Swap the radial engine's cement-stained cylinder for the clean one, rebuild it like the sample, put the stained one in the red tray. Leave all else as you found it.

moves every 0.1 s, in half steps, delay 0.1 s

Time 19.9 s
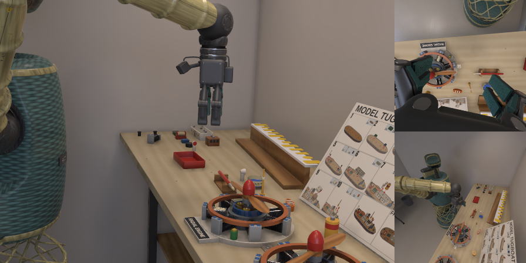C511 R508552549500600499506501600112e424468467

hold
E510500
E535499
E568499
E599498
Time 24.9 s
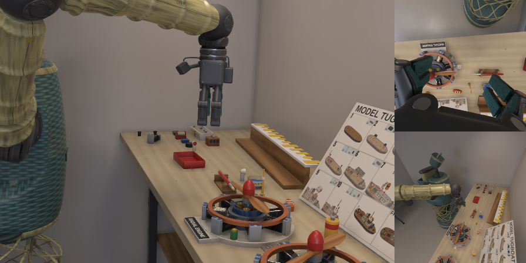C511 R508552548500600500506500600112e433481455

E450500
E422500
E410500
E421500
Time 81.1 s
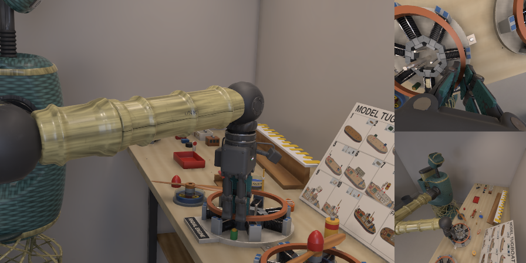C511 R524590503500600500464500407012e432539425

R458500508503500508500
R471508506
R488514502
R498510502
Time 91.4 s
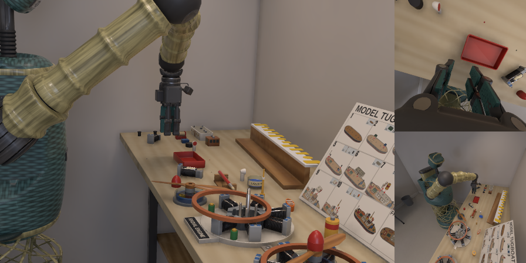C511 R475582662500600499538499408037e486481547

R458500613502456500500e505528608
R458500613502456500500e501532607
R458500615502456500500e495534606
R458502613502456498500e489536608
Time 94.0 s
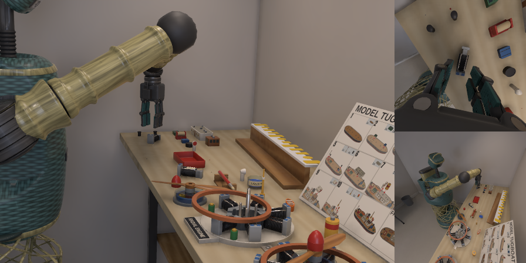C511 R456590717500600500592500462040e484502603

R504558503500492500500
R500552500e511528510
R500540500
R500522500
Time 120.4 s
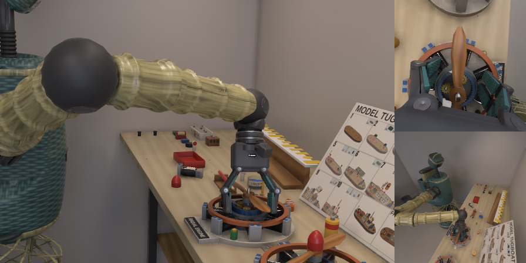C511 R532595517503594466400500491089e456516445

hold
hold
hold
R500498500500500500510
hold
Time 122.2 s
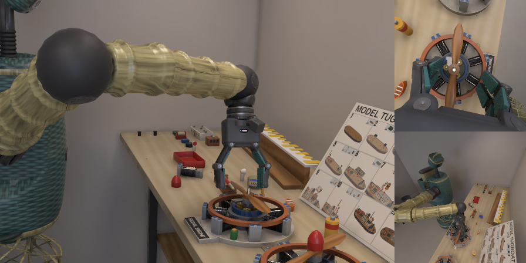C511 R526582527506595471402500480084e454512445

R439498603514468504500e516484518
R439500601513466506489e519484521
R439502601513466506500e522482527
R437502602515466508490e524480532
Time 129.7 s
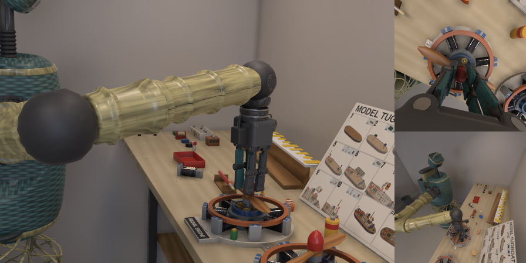C511 R532581523500600500553500415024e450534435

hold
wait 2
R500500502500542500500
R500500502500584500500
R500500502500598500500
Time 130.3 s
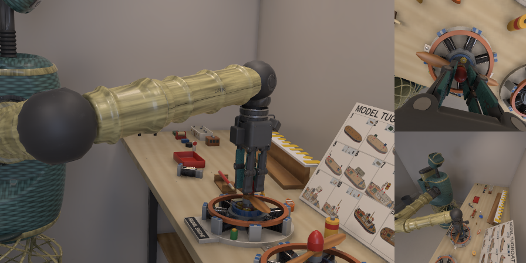C511 R532581523500600500533500406024e450534435

R500500502500598500500e500500500
R500500502500598502500
R500500502500600502500
R500500502500600500500
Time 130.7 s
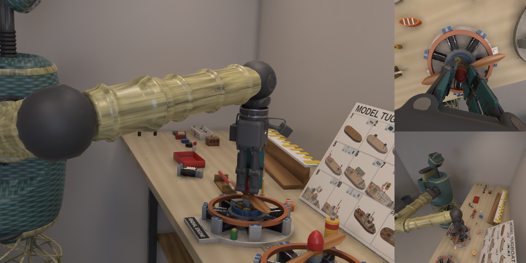C511 R532581523500600500460500408024e450533435

R500500502500600500500
R500500502500600502500e500494502
R500500502500600500500
R500500502500600500500
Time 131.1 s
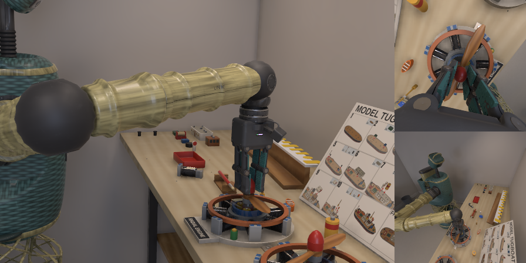C511 R532581523500600500411500454024e449531435

R500500502500598502500e500492502
R500500502500600502500
R500500502500600502500e502496502
R500500502500600502500
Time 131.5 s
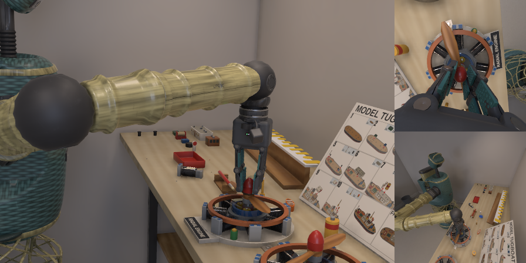C511 R532581523501600500407501537024e448529435

R500500502500600502500
R500500502500600502500
R500500502502600500500e498496500
R500500502502600500500
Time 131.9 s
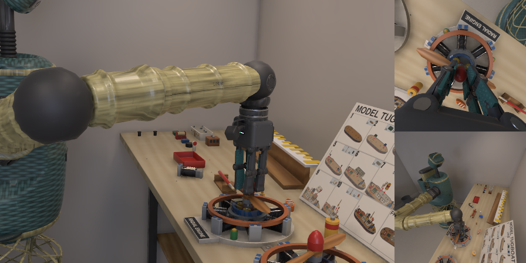C511 R532581523500600500458501591024e448526436

R500500502502598502500
R500500502502600502500e498492502
R500500502502600500500
R500500502500600500500e498492502
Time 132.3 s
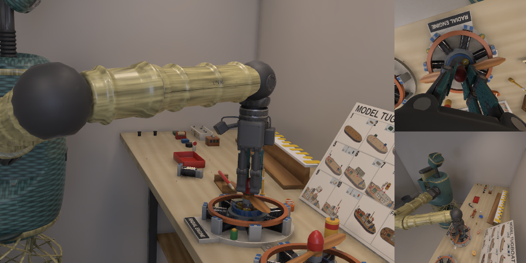C511 R532581523500600500533500595024e448525436

R500500502500598502500
R500500502502598500500
R500500502500600500500e498492502
R500500502500600500500
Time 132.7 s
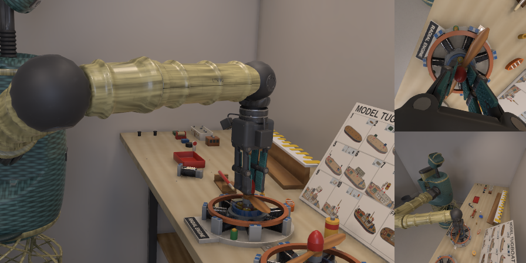C511 R532581523500600500589500546024e447522437

R500500502502600500500
R500500502500600500500e497488504
R500500502500590500500
R500500502502552500500
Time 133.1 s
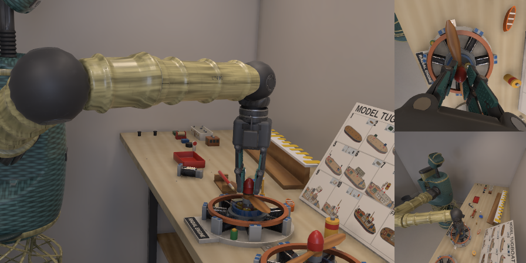C511 R532581523500600500596499473024e446519438

R499500504500518500500
hold
hold
R500498502502498500513
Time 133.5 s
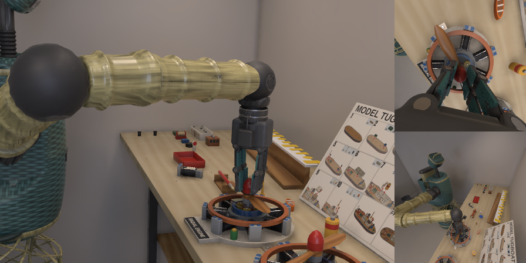C511 R532581523501600500591499458024e446518438

R500498502502490500500
R500498502500456500500e504510499
R500500502498418500500
R500500500500400500500e505516497
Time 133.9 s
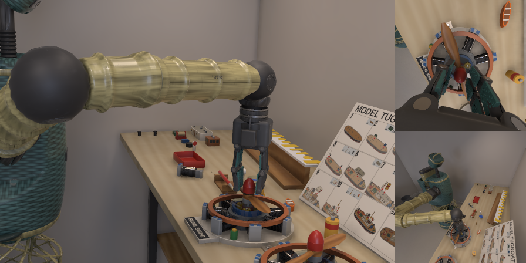C511 R532581523500600500598500480037e446519438

R498498502500396500500
R500498500500396498500
R500498500500398498500e503516494
R498500500500398500500
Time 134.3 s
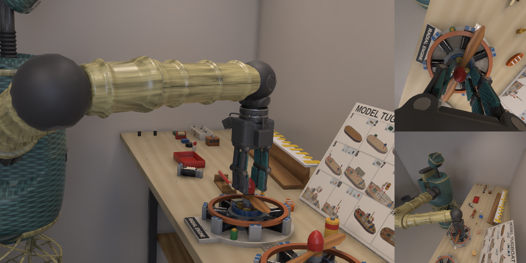C511 R532581523500600500583499556037e447522437

R500502500500398500500e503514496
R500498502500396498500
R500498502500398498500
R500498502498398500500e506512499
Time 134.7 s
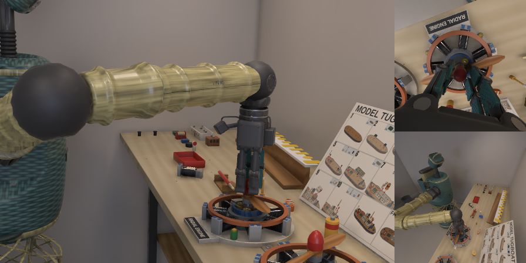C511 R532581523500600501519499598037e447525436

R500500502498396500500
R500500500500398500500
R498498500500398498500
R498498502500398498500e501512496
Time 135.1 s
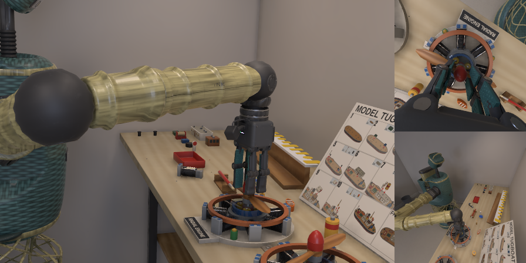C511 R532581523500600500444500583037e448527436

R500500502500398500500
R500502500500396500500
R500500502500398498500e502512498
R500498502500398498500
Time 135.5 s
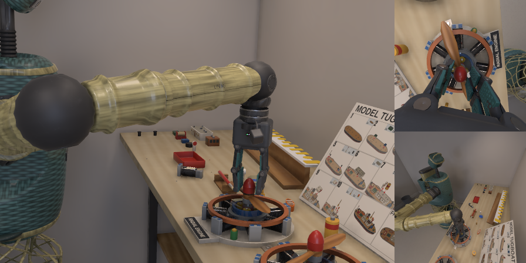C511 R532581523500600500402500518037e449529435

R500498500498398500500
R500498500498396500500e502508498
R498498502500398500500
R500500502500398500500
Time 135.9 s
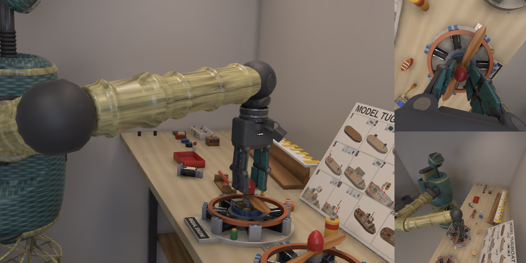C511 R532581523500600500413500451037e449531435

R500500502500396498500
R500500502500396498500e501512496
R498498500500398500500
R500500500500398500500
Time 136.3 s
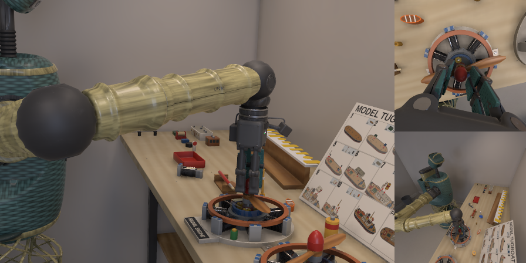C511 R532581523500600500483500402037e450532435

R500498502500398500500
R498498502500398500500e502512498
R500500500500424500500
R500502500500466500500
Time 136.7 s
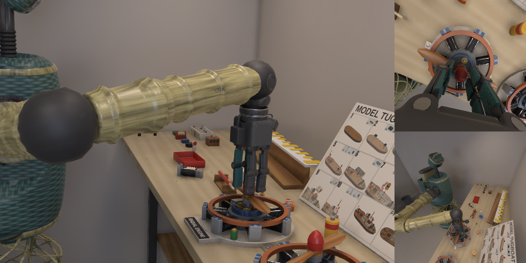C511 R532581523500600500555500416037e450534435

hold
R500498502500500498485
R500498500
R500498500500502500500
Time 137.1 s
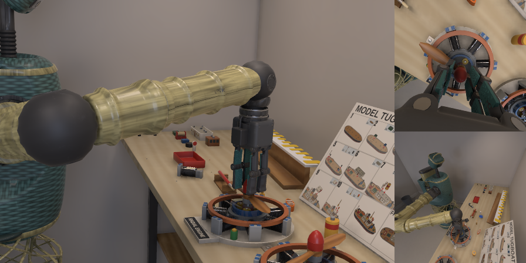C511 R532581523501600500562500421027e450534435

hold
hold
R500498502500528500500
R500498502500570500500
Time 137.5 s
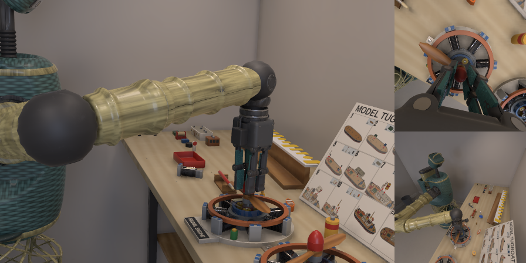C511 R532581523500600500559500419024e450534435

R500498502500594500500
R500498502500602502500e500496500
R500498502500602502500
R500498502500602500500
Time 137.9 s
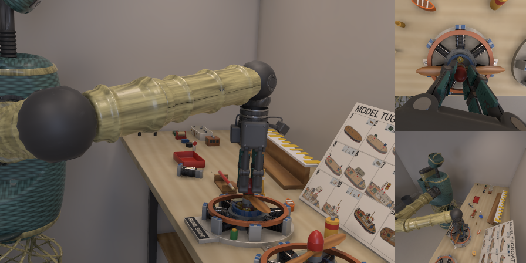C511 R532581523500600500491500400024e450533435

R500498502500602500500
R500500502500604500500e498496500
R500500502500604500500
R500500502500602500500
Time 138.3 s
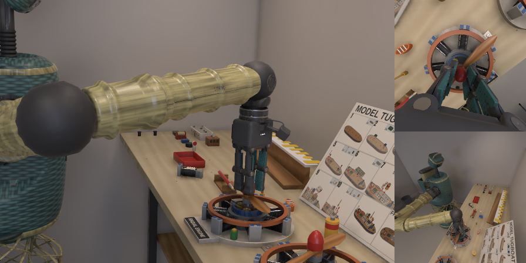C511 R532581523500600500423500436024e449531435

R500500502500602500500e498496500
R500500502500604500500
R500500502500604500500
R500500502500602500500
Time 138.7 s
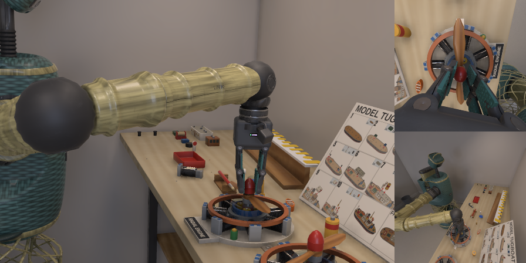C511 R532581523501600500400501509024e449530435

R500500502502602502500e500496502
R500500502502602502500
R500500502500604500500
R500500502500602500500e498492502
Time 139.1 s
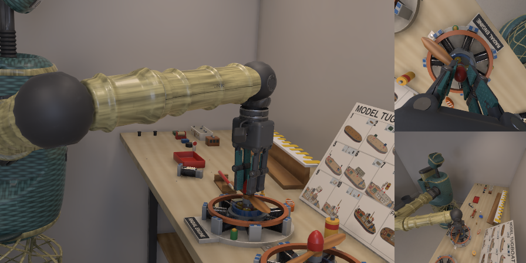C511 R532581523500600500436500577024e448528436

R500500502500602500500
R500500502500602502500e500492502
R500500502500604502500
R500500502500602500500
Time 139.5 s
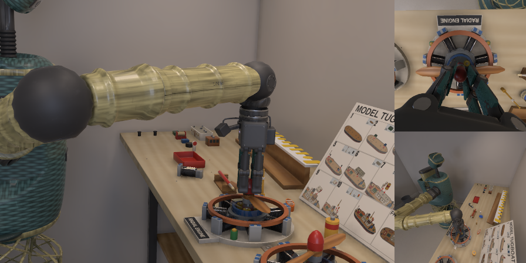C511 R532581523500600500509500600024e448526436

R500500502500604500500e498492502
R500500502500604500500
R500500502500602500500
R500500502502602500500e496490501
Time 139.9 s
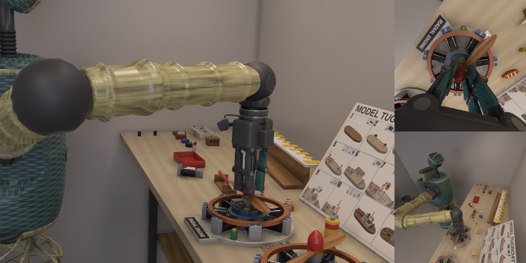C511 R532581523500600500578500563024e447523437

R500500502502602500500
R500500502500602502500e499490504
R500500502500604502500
R499500504500590500500
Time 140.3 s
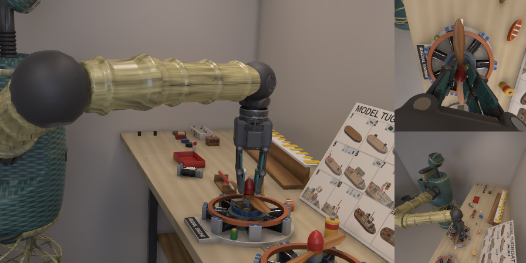C511 R532581523500600500600500490024e447521437

R499498504500550500500e502496502
hold
hold
R500498502500500500512
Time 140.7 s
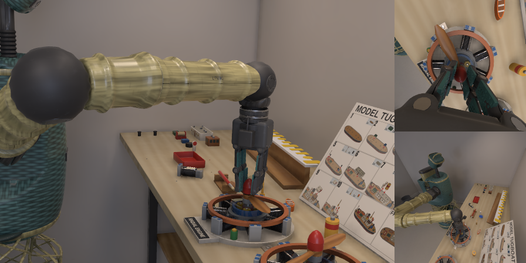C511 R532581523500600500591500459024e446519438

hold
hold
hold
R500500502500498500500
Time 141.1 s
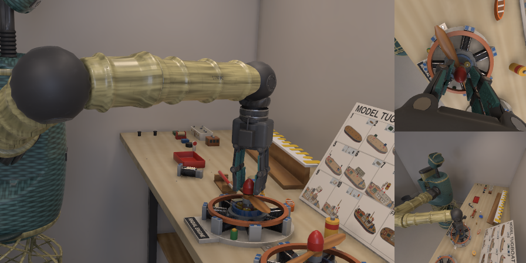C511 R532581523500600500591500459036e447519438

R500500502500468500500
R500498502500426500500
R498498500500404498500e501516494
R498500500500398498500
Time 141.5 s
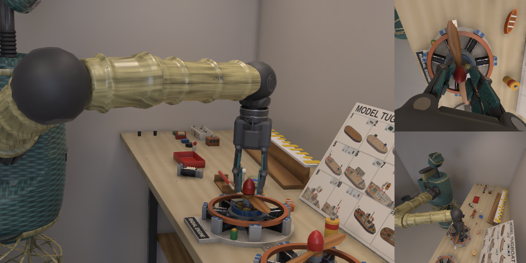C511 R532581523500600500600500494036e447519438

R500502500500398500500e505516497
R500500502500396500500
R500500500500396500500
R500498500500398498500e503514496
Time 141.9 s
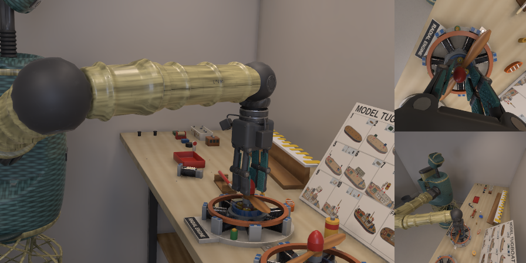C511 R532582523500600500574500567036e447523437

R500498502500398498500
R500500502500396500500
R498500502498398500500e504512499
R498498502498398498500
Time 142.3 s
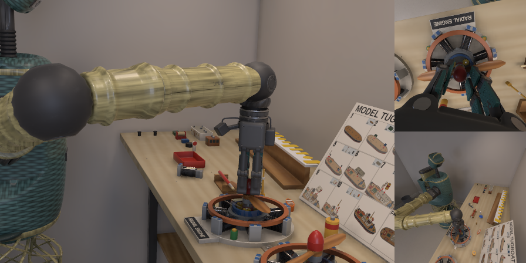C511 R532582523500600500505500600036e448525436

R500500500500398500500
R500498500500398500500e504512499
R500498502500398500500
R500500500500396498500
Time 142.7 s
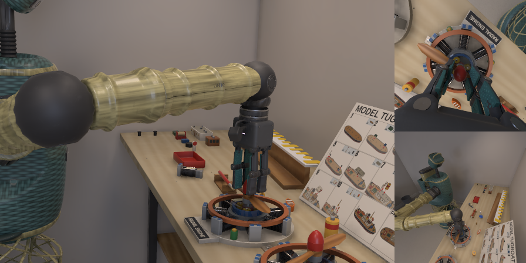C511 R532581523500600500433500574036e448528436

R500500500500396498500
R498498502500398500500e504512499
R500498502500398500500
R500500500500398498500
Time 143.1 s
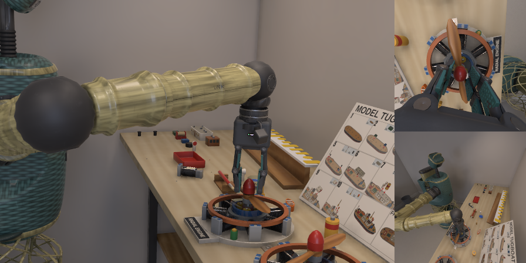C511 R532581523500600500400500505036e449530435

R500500500500398498500
R498498502500398500500e502510498
R500498502500398500500
R500500500500396498500
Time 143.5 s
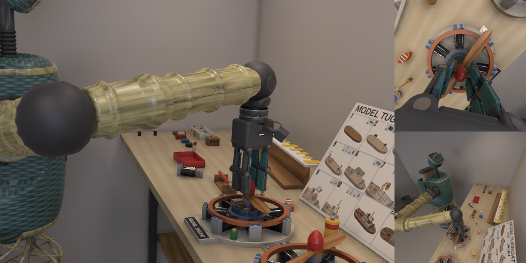C511 R532581523500600500426500433036e449531435

R500498502500396498500
R498498502500398498500e504510501
R500500502500398500500
R500502500498396500500
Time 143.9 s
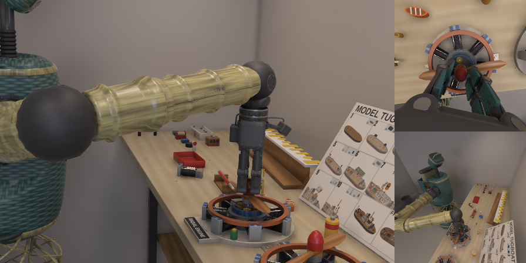C511 R532581523500600500496500400036e449533435

R500498500500398498500
R498498502500414498500e500510498
R498500500500454500500
hold
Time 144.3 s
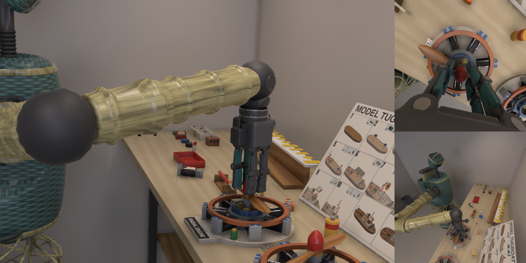C511 R532581523500600500560500420036e450534435

hold
R500498502500500500486
hold
hold
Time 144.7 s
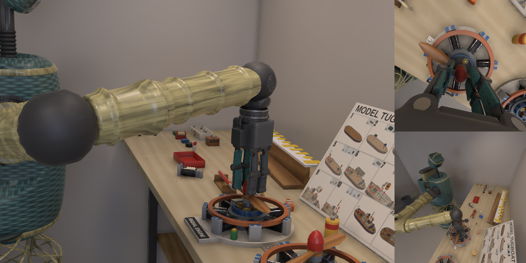C511 R532581523500600500561500421030e450534435

hold
R500498502500516500500
R500498502500556500500
R500498502500590500500
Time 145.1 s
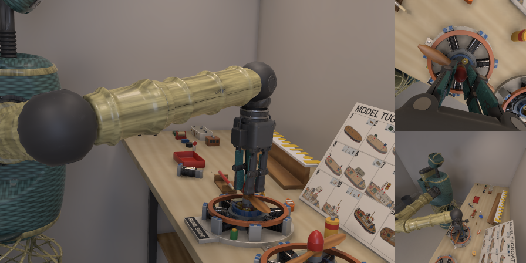C511 R532582523500600500552500415025e450534435

R500498502500602500500e498496500
R500498502500602500500
R500498502500602502500
R500498502500604502500e502496502
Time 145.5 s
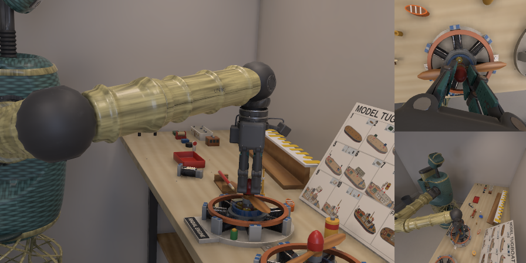C511 R532582523500600500478500402025e449533435

R500498502500602500500
R500498502500602500500
R500498502500604500500
R500498502500604500500e500496502
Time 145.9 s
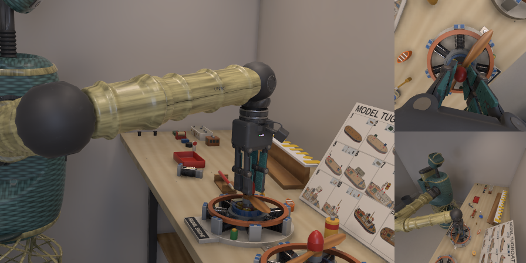C511 R532582523500600500415500447025e449531435

R500498502500602502500
R500498502500602502500
R500498502500602500500
R500498502500604500500e500498500
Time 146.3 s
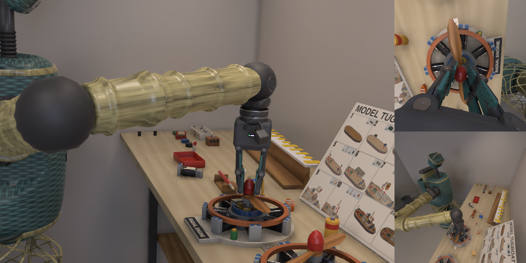C511 R532582523500600500403500523025e449530435

R500498502500602500500
R500498502500602500500
R500498502500602502500
R500498502500604502500e500492502
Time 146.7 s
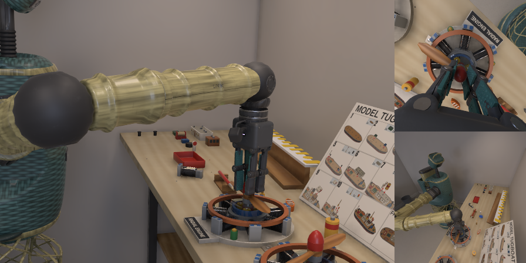C511 R532582523500600500447500585025e448528435

R500498502500604500500
R500498502500602500500
R500500502500602500500e498492502
R500500502500604500500
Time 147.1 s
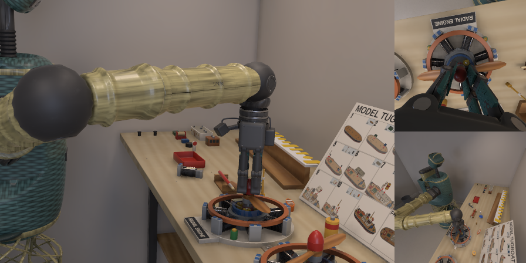C511 R532582523500600500523500597025e448525436

R500500502502604500500
R500500502502602500500e496490501
R500500502500602502500
R500500502500602502500e499490504
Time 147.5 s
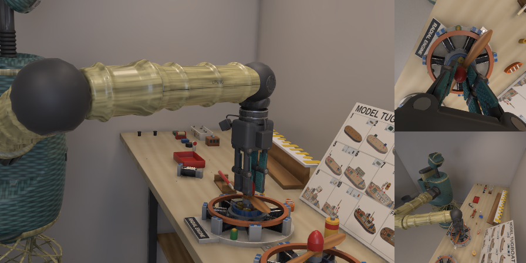C511 R532582523500600500585500552025e447523436

R500498502500602500500
R500498502500602500500e497488504
R500498502500598500500
R500498502500564500500
